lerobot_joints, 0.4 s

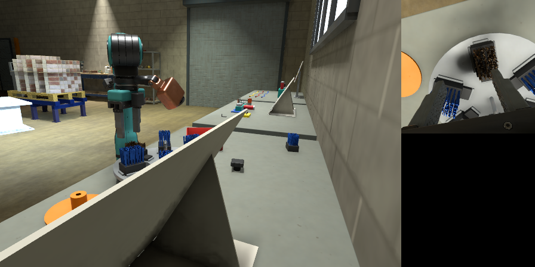R joints 59 -14 110 0 84 -51, 291 -386 145, 0 -1 -100, 14 99 -1, 64. Camera 642 -1020 331, -20 94 -26, 98 22 2
{"j1.pos": 59.1, "j2.pos": -14.3, "j3.pos": 109.9, "j4.pos": -0.3, "j5.pos": 84.1, "j6.pos": -50.8, "grip.pos": 58}

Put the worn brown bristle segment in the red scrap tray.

{"j1.pos": 56.5, "j2.pos": -16.7, "j3.pos": 111.8, "j4.pos": 0.0, "j5.pos": 84.8, "j6.pos": -48.8, "grip.pos": 58}
